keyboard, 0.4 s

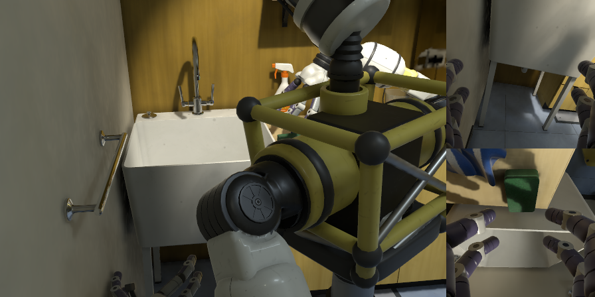R 244 568 1631, -53 84 -10, 20 0 -98, 88, tips 29 -57 234, 29 57 235, -29 57 235, -29 -57 235. L -221 848 1030, 4 7 100, 97 -25 -3, 202, tips 29 117 235, 29 -117 234, -29 -117 234, -29 117 234. Camera 1474, -1 39 92, 100 3 0

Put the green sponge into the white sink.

R> a6 f48 s2
